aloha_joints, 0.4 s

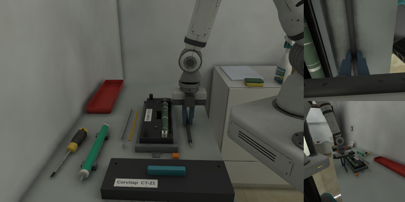R joints -55 29 138 0 14 -97, 259 285 18, 0 0 -100, -46 -89 0, 11. Torso joints 549. Base. Camera -323 661 422, 84 -35 -43, -39 -92 -2
[-0.963, 0.498, 2.406, -0.007, 0.240, -1.698, 0.10, 0.549, 0.000, 0.000, 0.000]

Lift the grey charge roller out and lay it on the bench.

[-0.963, 0.503, 2.406, -0.007, 0.233, -1.698, 0.07, 0.549, 0.000, 0.000, 0.000]
